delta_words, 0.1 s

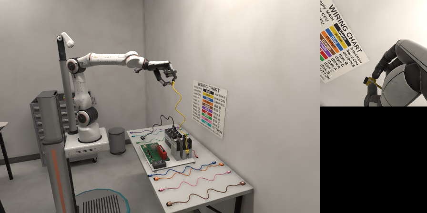R 78 227 1255, 58 79 -20, 77 -46 44, 4, tips 24 49 155, 25 84 157, 9 64 88, -14 61 79, -31 59 72. Base. Camera 814, 0 29 96, 100 1 0

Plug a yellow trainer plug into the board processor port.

R right 0 tipaway 0 close 4t501509496i501493497m500500500r500500500l501500500 B470547499
